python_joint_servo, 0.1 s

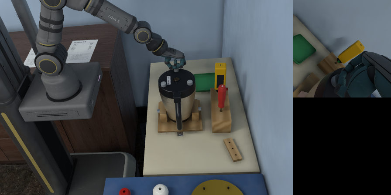R joints -2 14 1 117 -7 12 9, 519 33 210, 1 0 -100, 100 1 1, 0, tips 14 35 88, 16 43 90, 6 38 52. Torso joints 527. Base. Camera 550 -927 952, -13 73 -67, 99 6 -13
arm.servo_j([-0.032, 0.243, 0.021, 2.041, -0.128, 0.202, 0.158])
arm.gripper.move(0.000)
arm.move_thumb(0.014, 0.035, 0.088)
arm.move_index(0.016, 0.043, 0.090)
arm.move_middle(0.006, 0.038, 0.052)
torso.move(0.527)
base.move(0.000, 0.000, 0.000)

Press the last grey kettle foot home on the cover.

arm.servo_j([-0.031, 0.224, 0.025, 2.029, -0.124, 0.248, 0.151])
arm.move_thumb(0.020, 0.060, 0.069)
arm.move_index(0.022, 0.020, 0.069)
torso.move(0.526)
